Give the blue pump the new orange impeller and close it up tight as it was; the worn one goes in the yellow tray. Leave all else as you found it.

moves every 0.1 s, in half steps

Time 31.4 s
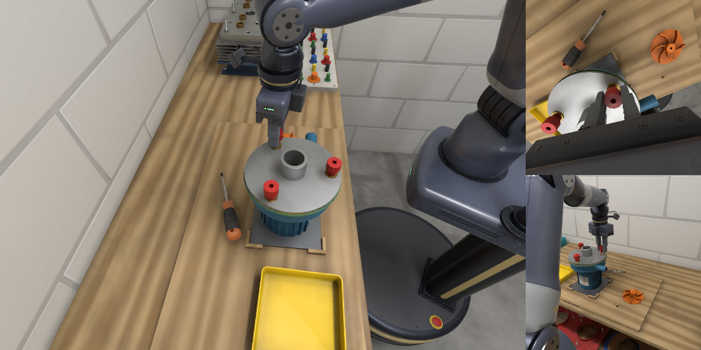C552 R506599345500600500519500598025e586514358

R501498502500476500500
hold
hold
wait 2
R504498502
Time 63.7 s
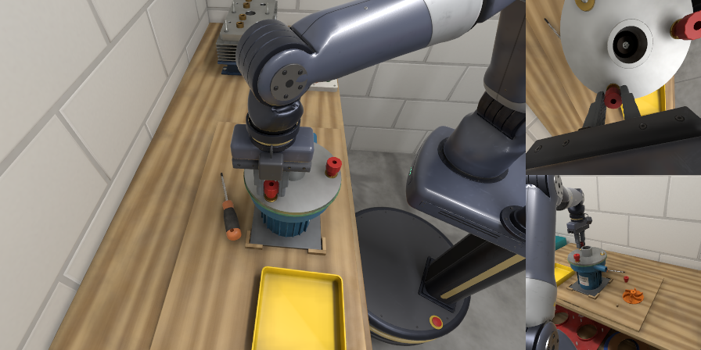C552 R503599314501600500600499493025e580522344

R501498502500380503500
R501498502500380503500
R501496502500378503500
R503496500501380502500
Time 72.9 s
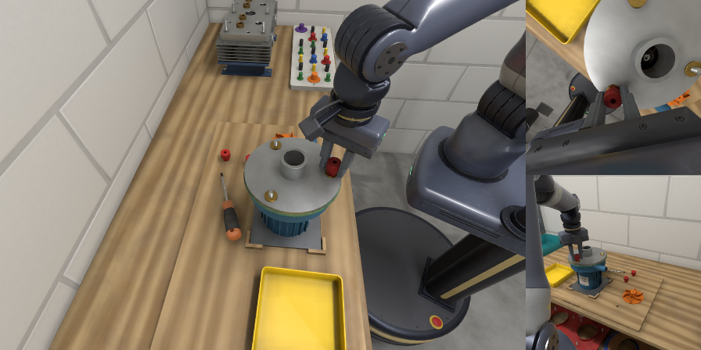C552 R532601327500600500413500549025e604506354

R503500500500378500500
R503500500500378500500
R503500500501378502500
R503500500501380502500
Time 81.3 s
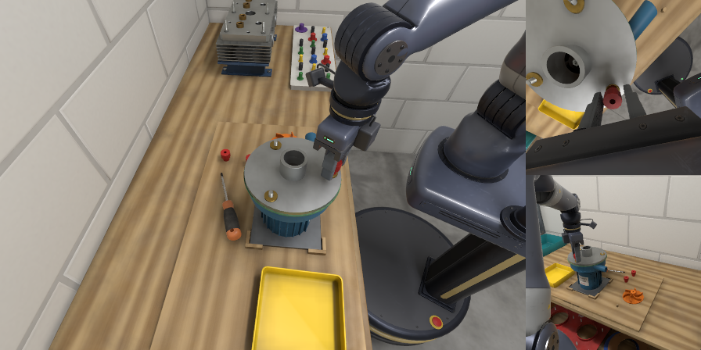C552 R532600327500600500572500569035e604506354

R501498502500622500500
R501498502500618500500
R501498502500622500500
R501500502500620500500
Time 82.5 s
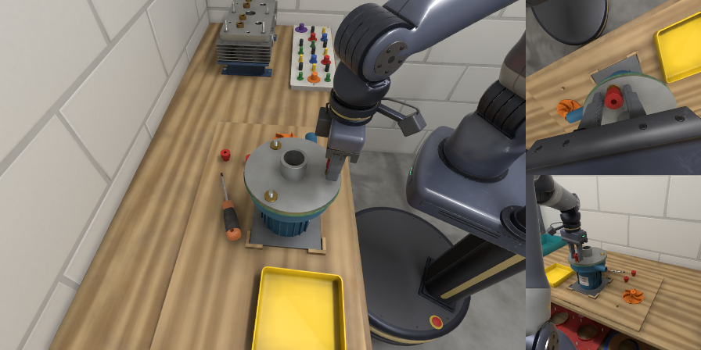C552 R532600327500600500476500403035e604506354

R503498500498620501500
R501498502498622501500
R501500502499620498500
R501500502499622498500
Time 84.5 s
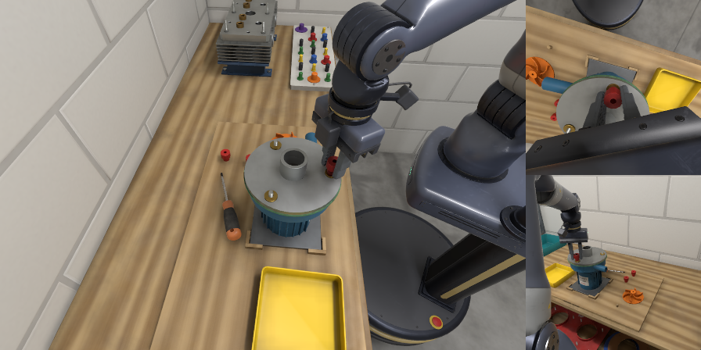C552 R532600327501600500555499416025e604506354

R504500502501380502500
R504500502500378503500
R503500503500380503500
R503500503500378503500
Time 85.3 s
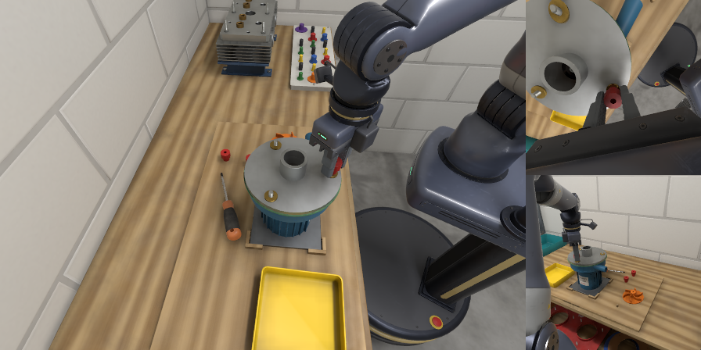C552 R532600327501600500577499564025e604506354

R503500503500380503500
R503500503500378503500
R501500502500388503500
R501500502500428503500
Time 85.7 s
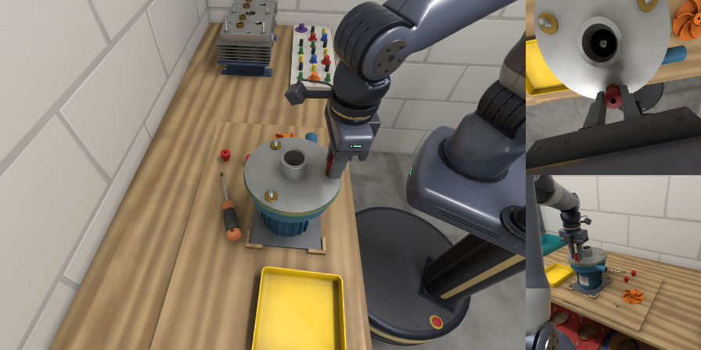C552 R532600327501600500493500600025e604506354

hold
hold
hold
R501500502498550501510
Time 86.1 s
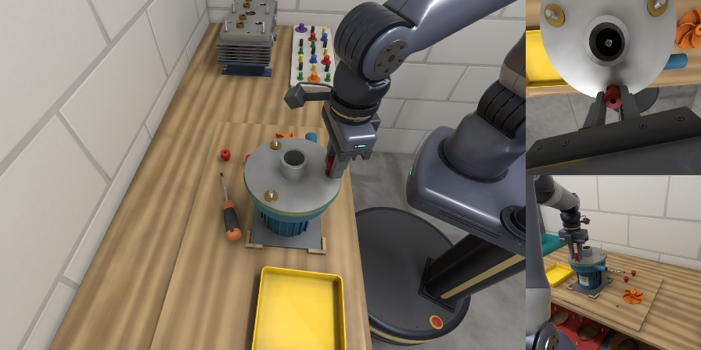C552 R532600327501600500493500600026e604506354

R501500502498600501500
R501498502498616501500
R501498502498620501500
R501498502500620500500
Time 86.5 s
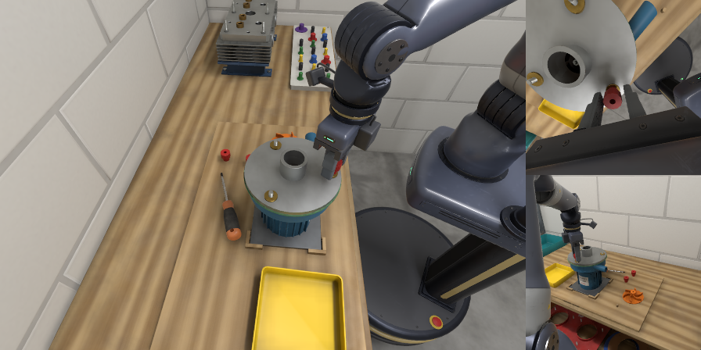C552 R532600327500600500572500569035e604506354

R501498502500622500500
R501498502500620500500
R501500502500620500500
R501500502498620501500
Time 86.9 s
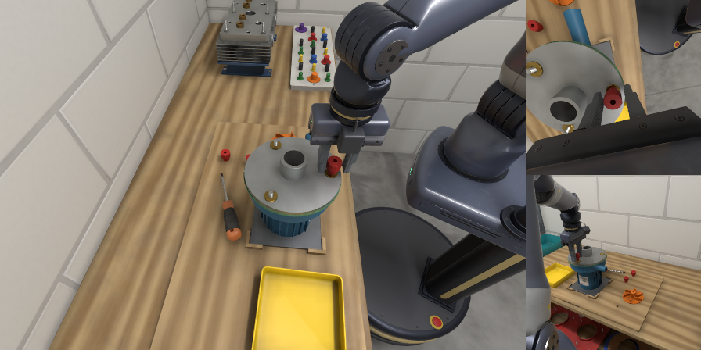C552 R532600327500600500600500498035e604506354

R501498502498620501500
R503498503499622498500
R501498502499618498500
R501500502500620500500
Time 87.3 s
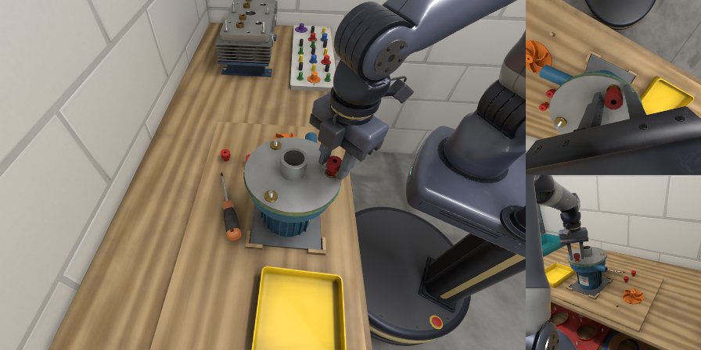C552 R532600327500600500562500421035e604506354

R503498500498622501500
R503498500498622501500
R501498502499622498500
R501500502499618498500
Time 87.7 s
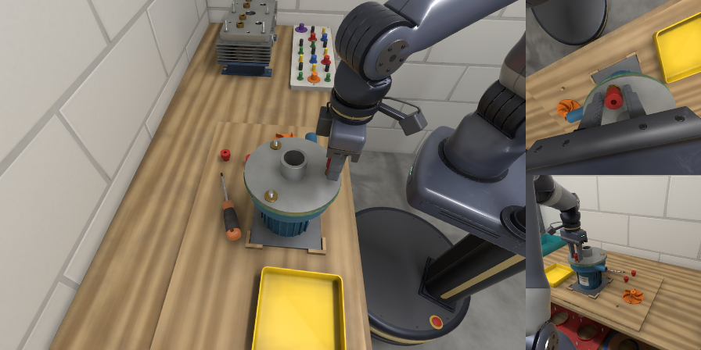C552 R532600327500600500465500406035e604506354

R501500502498622501500
R501498502498620501500
R501498502500622500500
R501500502499620498500
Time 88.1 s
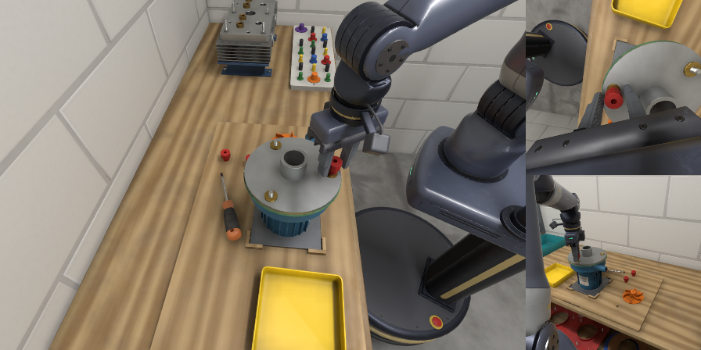C552 R532600327500600500405500468035e604506354

R501500502498622501500
R503498503498620501500
R503498500500602500465
R501498502500522500500
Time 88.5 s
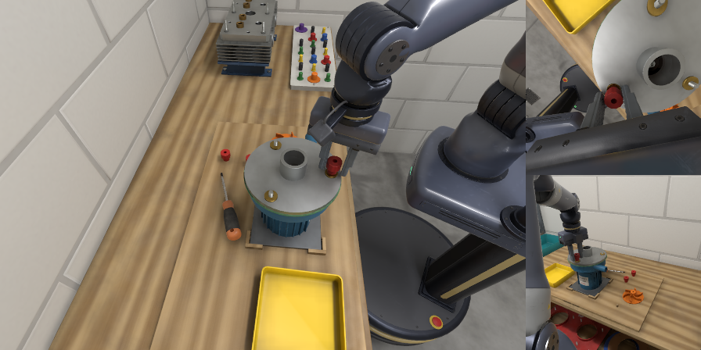C552 R532600327500600500409500541030e605506354

R501498502500432500500
R503498500500388500500
R503498500500378500500
R504498502500378500500
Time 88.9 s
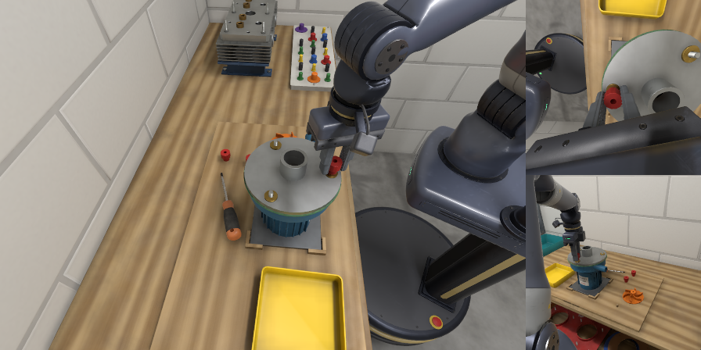C552 R532600327500600500406500465025e604506354

R504498502500378500500
R504498502501378502500
R504498502501378502500
R504498502501378502500
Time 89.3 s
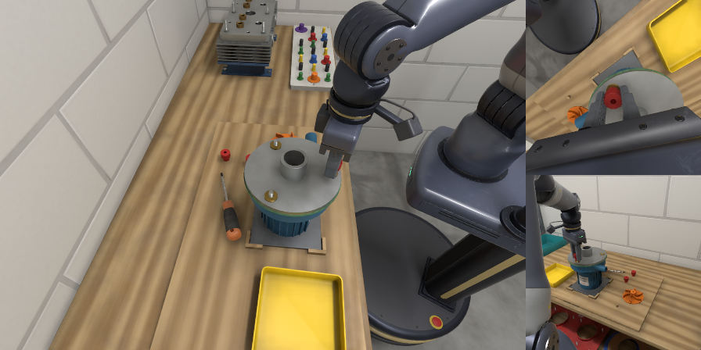C552 R532600327500600499470499405025e604506354

R504498502501378502500
R504498502501380502500
R504498502501380502500
R504498502501380502500
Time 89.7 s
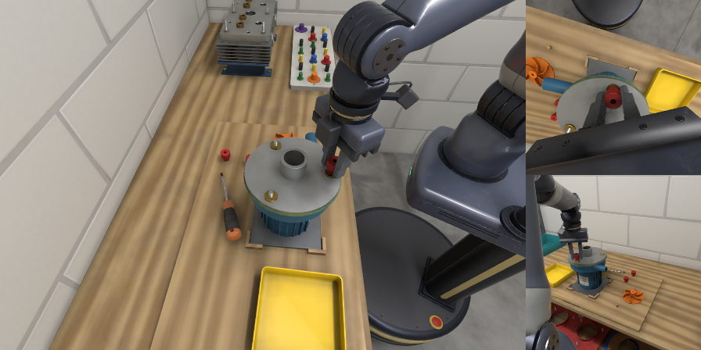C552 R532600327501600499556499417025e604506354

R504498502503380503500
R503498503503380503500
R503498503501378502500
R503498503501380502500
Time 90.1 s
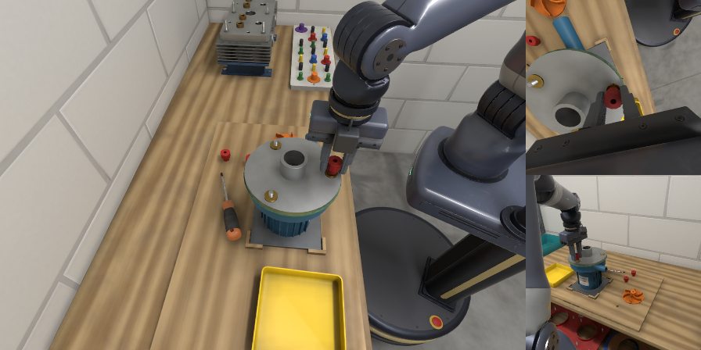C552 R532600327501600500600499491025e604506354

R503498503501382502500
R503498503500380503500
R503498503500380503500
R503496503500378503500
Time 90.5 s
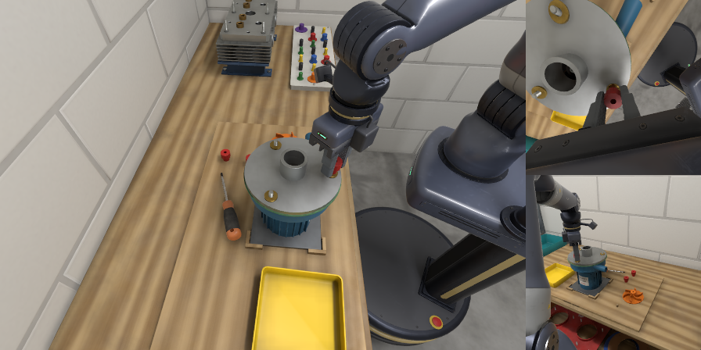C552 R532600327501600500577499564025e604506354

R503496503500378503500
R503496503500380503500
R503494503500386503500
R501494502500428503500
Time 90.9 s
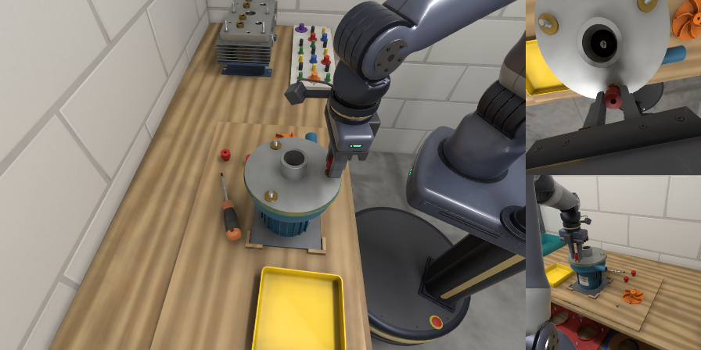C552 R532600327501600500493500600025e604506354

hold
hold
R501494502498500501500
hold
hold
R501498502500500500500
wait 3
R501496502498550501510
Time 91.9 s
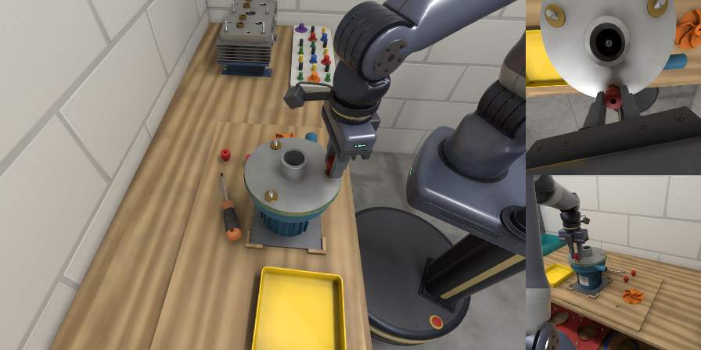C552 R532600327501600500488500599025e604506354

R501496502498600501500
R503496503498620501500
R503498500500620500500
R503500500500620500500
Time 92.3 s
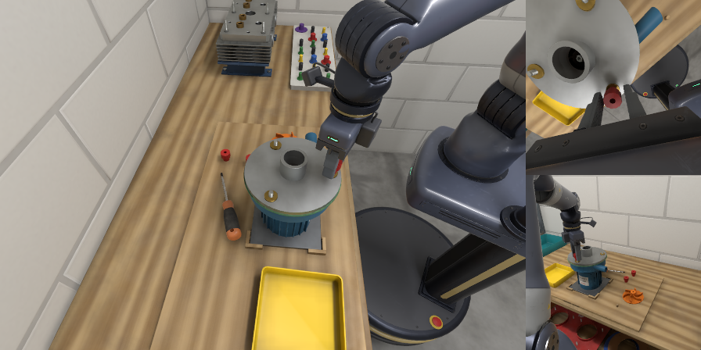C552 R532599327500600500555500583035e605506354

R501500502500620500500
R503498503498620501500
R501498502498618501500
R501500502497620500500
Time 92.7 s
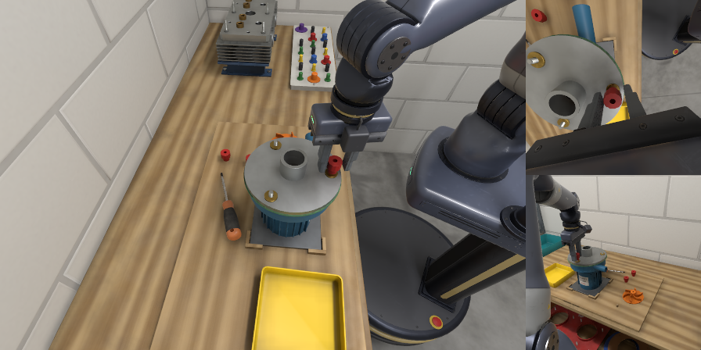C552 R532599327500600500600500509035e605506354

R501500502499620498500
R501498502499622498500
R501498502500620500500
R501500502500620500500
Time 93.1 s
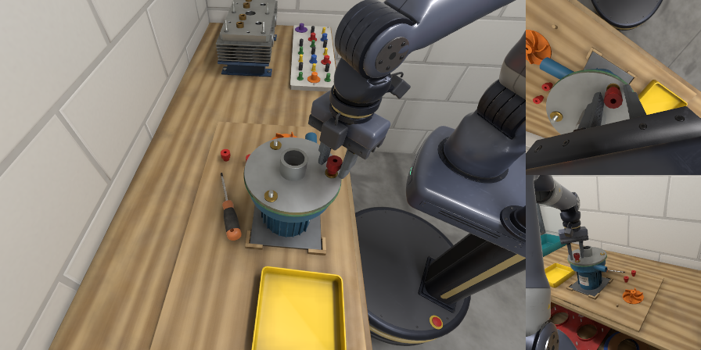C552 R532599327500600500569500428035e605506354

R503500500498620501500
R503498500498620501500
R503498503497622500500
R501498502499622498500
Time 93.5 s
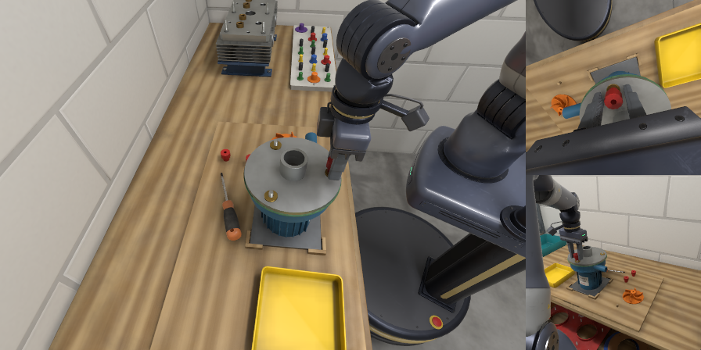C552 R532599327500600500476500403035e605506354

R501500502499620498500
R501500502500620500500
R503500503500620500500
R501498502498618501500
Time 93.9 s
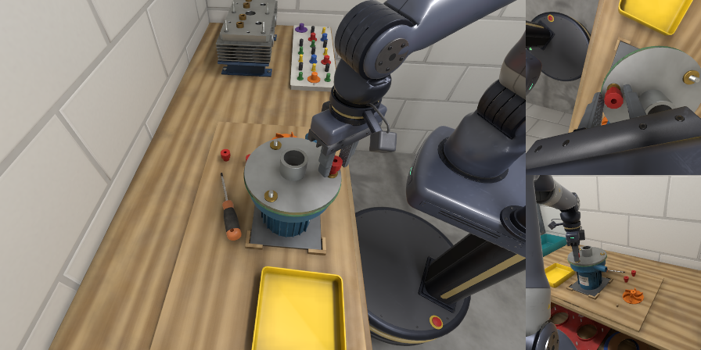C552 R532600327500600500409500458035e604506354

R501498502498622501500
R501498502500622500500
R501500502500604500465
R501500502500520500500
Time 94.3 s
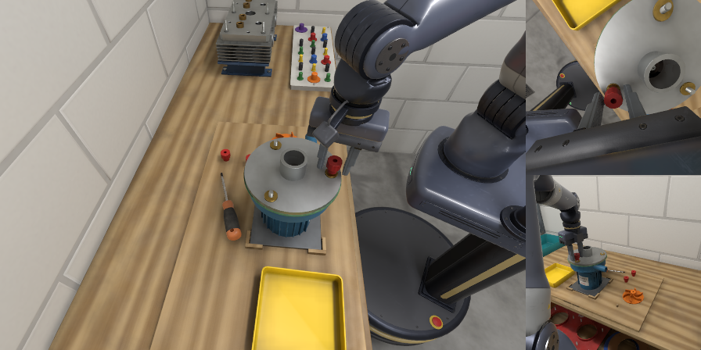C552 R532600327500600500409500540033e604506354

R503498500500432500500
R503498500500388500500
R503498500500378500500
R503498500500380500500
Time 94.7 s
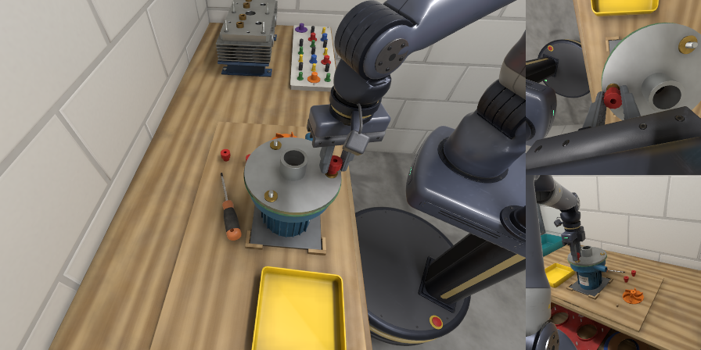C552 R532600327500600500403500476025e604506354

R503498500500378500500
R504498502500380500500
R504498502501378502500
R504498502501378502500
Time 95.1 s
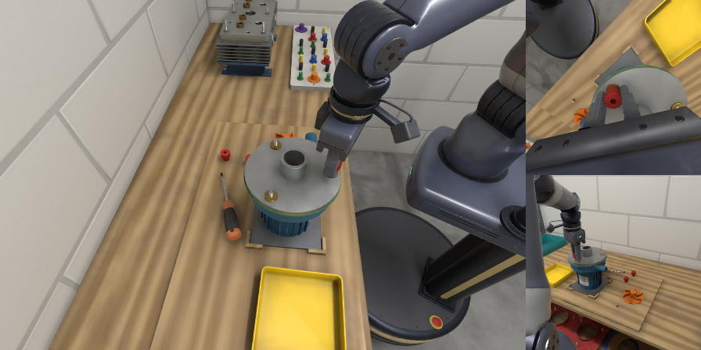C552 R532600327500600500459500409025e605506354

R504498502501380502500
R504498502501380502500
R504498502501378502500
R504498502501378502500
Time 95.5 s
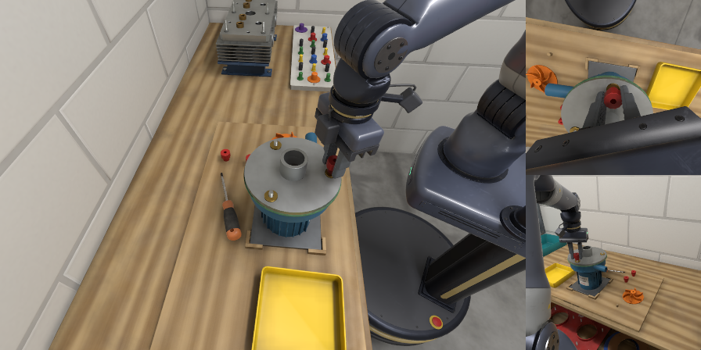C552 R532599327500600499546499411025e605506354

R504498502501380502500
R504498502501382502500
R503498503501380502500
R503498503503380503500
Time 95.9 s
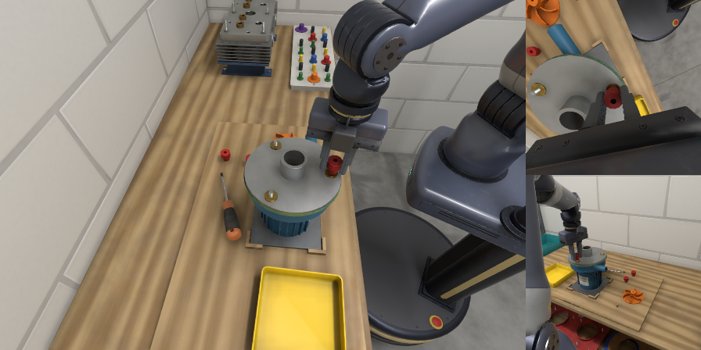C552 R532599327501600499598499480025e604506354

R503498503503380503500
R503496503501378502500
R503496503500380503500
R501496502500376503500
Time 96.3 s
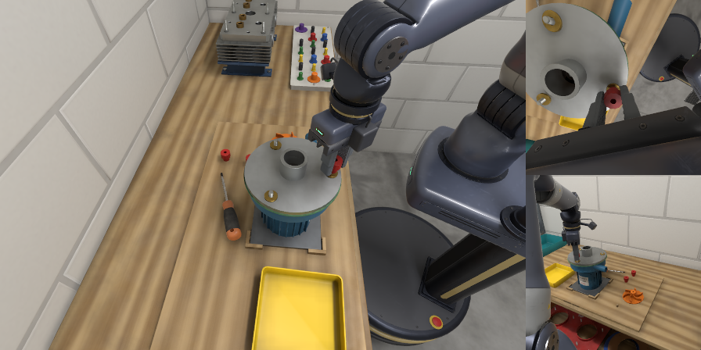C552 R532599327501600500584500554025e605506354

R501498502501378502500
R501498502503380500500
R501496502500390500500
R501498502500430500500
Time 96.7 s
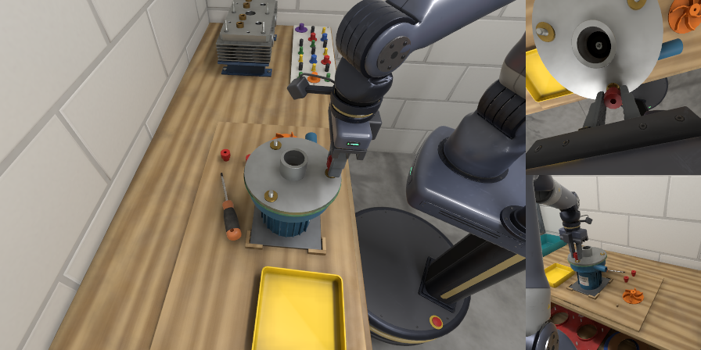C552 R532599327500600500500500600025e605506354

R501498502500474500500
hold
hold
R503478503500512500500
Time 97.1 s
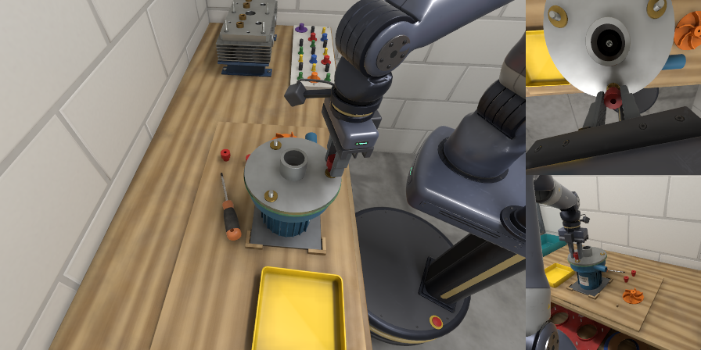C552 R532599327500600500488500599025e605506354

R505458509500526500500
R510456534500550500500
R516470562500574500500
R519484585500586500500
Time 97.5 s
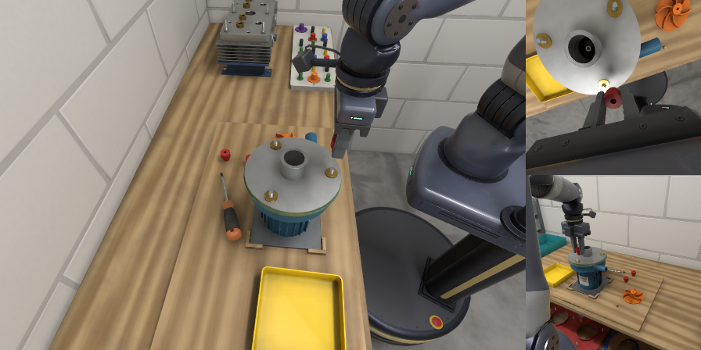C552 R534591334500600500523500597025e610504358

R521494600500592500500
R522500601500592500500
R522500599500590500500
R522504599500592500500
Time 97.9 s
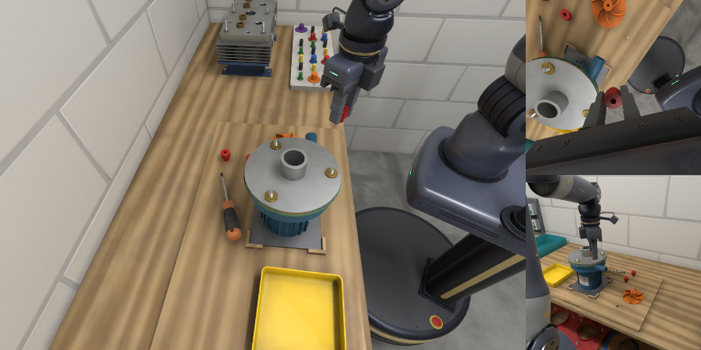C552 R538591355500600499580500561025e617502364

R520510595500592500500
R519518585502592499500
R517526577502592499500
R515536568500592500500
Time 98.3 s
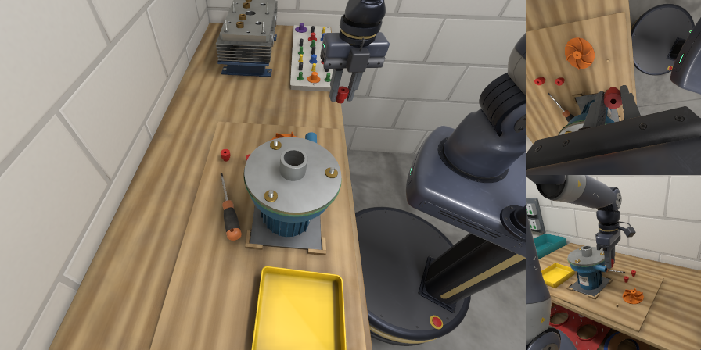C552 R542593371500600500600500504025e619501367

R513544559500590500500
R511552551500592500500
R509560542500592500500
R507570533500592500500
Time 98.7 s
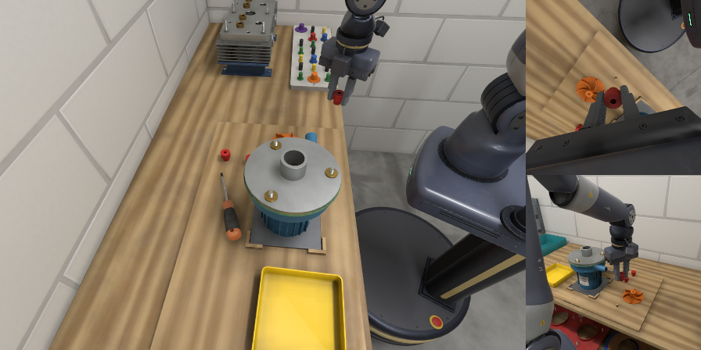C552 R544606384500600499574500433025e615502370

R505578525500592500500
R504588515500592500500
R504594507500592500500
R501598504500590500500
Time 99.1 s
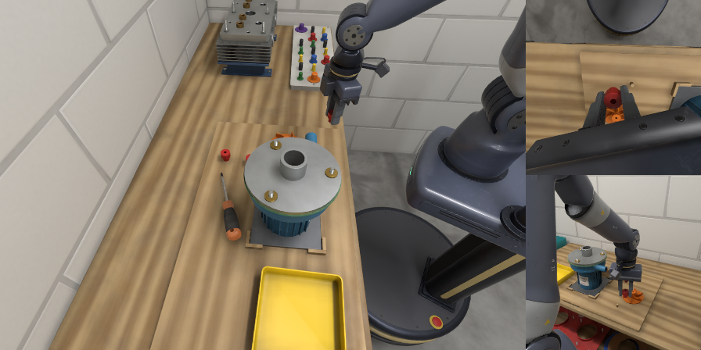C552 R545625388500600500515500401025e603506373

R501596502501582502500
R502582499501552502500
R500560500498518501500
R501540502
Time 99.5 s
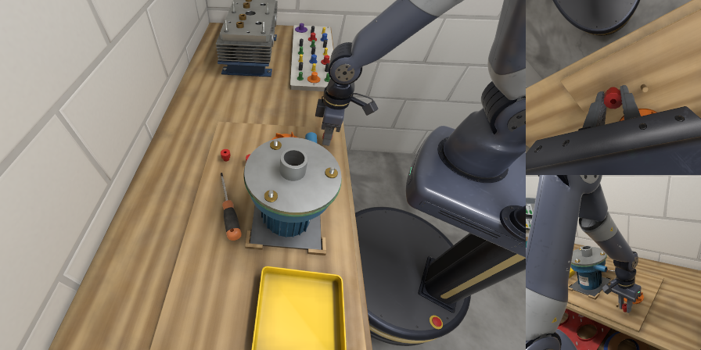C552 R545642388500600500475500403025e590513377

R503524500500500500510
R502510499
hold
hold
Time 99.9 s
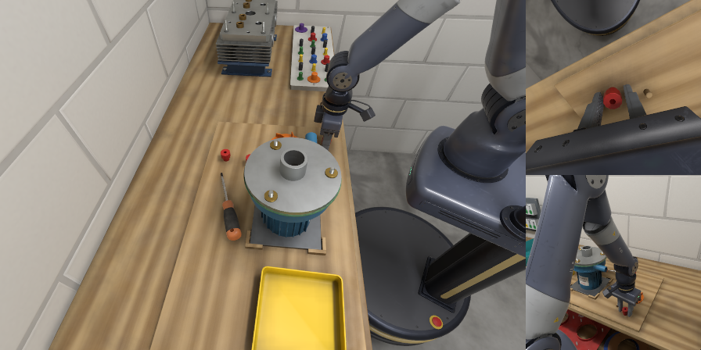C552 R545646388500600500475500403035e587514377

hold
hold
R503476500
R503452500500498500531
R501426502500494500500
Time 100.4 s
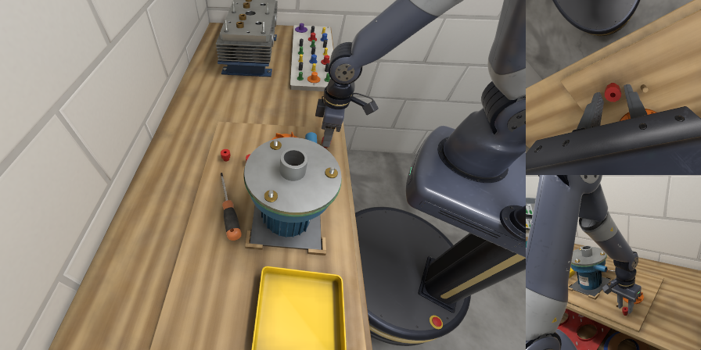C552 R545641388500600500476500403037e591512376

R501408502500492500500
R503400500500488500500
R500396497500486500500
R497398490500484500500
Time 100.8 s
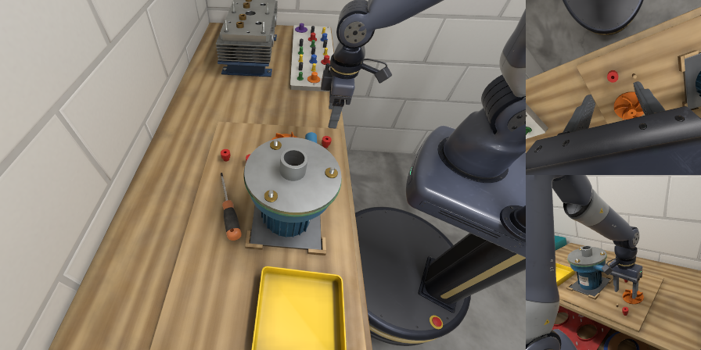C552 R545617387500600500485500401066e606505373

R492398481500484500500
R485406466500482500500
R476414452500480500500
R469430438500480500500
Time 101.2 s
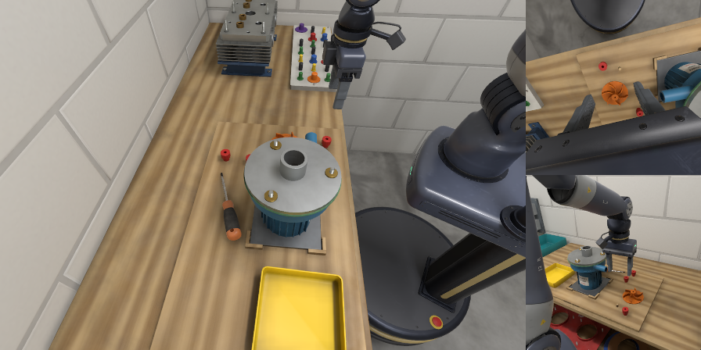C552 R541599381500600500498500400066e616502368

R461446426500482500500
R456462417499482498500
R455478412497484500500
R453490409498484501500
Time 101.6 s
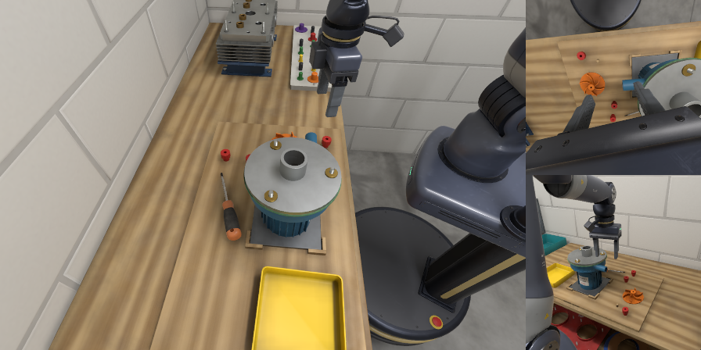C552 R531590361500600500512500401066e612503365

R453496406498484501500
R454500408500486500500
R455500412500488500500
R455500415498488501500
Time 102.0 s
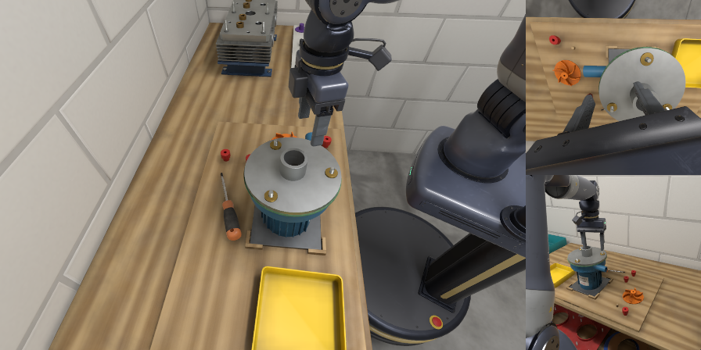C552 R520590341500600501523501403066e601507359

R460498421498488501500
R470498439498490501500
R479500460498492501500
R492498481
